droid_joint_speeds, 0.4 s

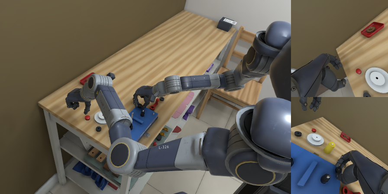R joints 70 37 -108 100 1 -63 61, 479 -194 52, 7 1 -100, 98 -19 7, 16, tips 10 32 124, 24 61 125, 5 66 126, -10 43 56, -22 41 51. L joints 4 56 -60 51 23 -58 40, 663 22 106, 0 0 -100, -100 9 0, 39, tips 15 -20 124, 24 -73 125, 6 -74 125, -10 -40 66, -22 -39 59. Torso joints 662. Base. Camera 212 556 820, 24 -71 -66, -89 -43 15

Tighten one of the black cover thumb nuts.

[0.00, 0.00, 0.00, -0.01, 0.00, 0.00, 0.00, 0.59, 0.005, -0.042, 0.000, 0.002, 0.038, 0.001, 0.000, 0.032, -0.001, 0.000, -0.002, 0.005, 0.001, -0.003, 0.007, 0.00, 0.00, 0.00, 0.00, 0.00, 0.00, 0.00, 0.60, 0.000, 0.000, 0.000, 0.000, 0.000, 0.000, 0.000, 0.000, 0.000, 0.000, 0.000, 0.000, 0.000, 0.000, 0.000, 0.000, 0.000, 0.000, 0.000]
